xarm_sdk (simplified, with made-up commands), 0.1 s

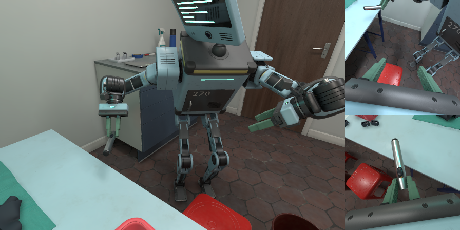R 394 -488 812, 62 -3 -79, -6 -100 0, 23. L 559 9 933, -51 -57 -64, -75 67 0, 80. Camera 1066 -349 1222, -89 13 -44, 13 99 3
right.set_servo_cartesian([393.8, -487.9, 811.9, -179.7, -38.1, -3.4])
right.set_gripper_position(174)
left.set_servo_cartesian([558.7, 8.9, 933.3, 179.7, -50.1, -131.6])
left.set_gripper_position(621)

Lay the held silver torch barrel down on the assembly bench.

right.set_servo_cartesian([389.6, -533.7, 795.9, -179.7, -38.1, -12.4])
right.set_gripper_position(0)
left.set_servo_cartesian([558.7, 8.9, 933.2, 179.7, -50.1, -131.5])
